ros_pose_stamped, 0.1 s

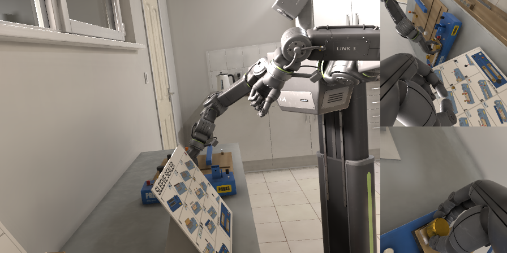R 487 -205 85, 0 0 -100, 100 5 0, 18, tips 10 24 104, 20 54 105, 5 54 105, -8 35 47, -18 35 43. L 471 269 368, 57 -2 -82, 34 92 21, 0, tips 15 -31 91, 16 -48 92, 6 -37 62, -8 -34 56, -18 -33 50. Base. Camera 1009 1032 535, -40 -90 -18, -90 42 -13
right_pose: {position: {x: 0.4872, y: -0.2047, z: 0.0847}, orientation: {x: -0.688, y: -0.726, z: 0.001, w: 0.002}}
right_gripper: {position: 0.0177}
right_thumb: {thumb_x: 0.0104, thumb_y: 0.0238, thumb_z: 0.1044}
right_index: {index_x: 0.0202, index_y: 0.0545, index_z: 0.1051}
right_middle: {middle_x: 0.0050, middle_y: 0.0536, middle_z: 0.1048}
right_ring: {ring_x: -0.0084, ring_y: 0.0352, ring_z: 0.0474}
right_little: {little_x: -0.0184, little_y: 0.0351, little_z: 0.0427}
left_pose: {position: {x: 0.4710, y: 0.2690, z: 0.3676}, orientation: {x: 0.197, y: 0.934, z: 0.050, w: 0.295}}
left_gripper: {position: 0.0000}
left_thumb: {thumb_x: 0.0148, thumb_y: -0.0310, thumb_z: 0.0906}
left_index: {index_x: 0.0160, index_y: -0.0476, index_z: 0.0920}
left_middle: {middle_x: 0.0056, middle_y: -0.0368, middle_z: 0.0624}
left_ring: {ring_x: -0.0085, ring_y: -0.0340, ring_z: 0.0555}
left_little: {little_x: -0.0183, little_y: -0.0332, little_z: 0.0502}
base: {forward: 0.0000, left: 0.0000, turn_left: 0.000}

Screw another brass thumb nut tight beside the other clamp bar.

right_pose: {position: {x: 0.4868, y: -0.2040, z: 0.0845}, orientation: {x: -0.476, y: -0.880, z: 0.003, w: 0.002}}
right_gripper: {position: 0.0194}
right_thumb: {thumb_x: 0.0108, thumb_y: 0.0240, thumb_z: 0.1041}
right_index: {index_x: 0.0201, index_y: 0.0557, index_z: 0.1052}
right_middle: {middle_x: 0.0056, middle_y: 0.0563, middle_z: 0.1048}
right_ring: {ring_x: -0.0078, ring_y: 0.0348, ring_z: 0.0481}
right_little: {little_x: -0.0181, little_y: 0.0351, little_z: 0.0429}
left_pose: {position: {x: 0.4710, y: 0.2689, z: 0.3675}, orientation: {x: 0.197, y: 0.933, z: 0.050, w: 0.296}}
left_thumb: {thumb_x: 0.0148, thumb_y: -0.0311, thumb_z: 0.0907}
left_index: {index_x: 0.0160, index_y: -0.0477, index_z: 0.0921}
left_middle: {middle_x: 0.0055, middle_y: -0.0368, middle_z: 0.0625}
left_ring: {ring_x: -0.0085, ring_y: -0.0340, ring_z: 0.0556}
left_little: {little_x: -0.0182, little_y: -0.0332, little_z: 0.0502}
base: {forward: 0.0001, left: 0.0002, turn_left: 0.001}
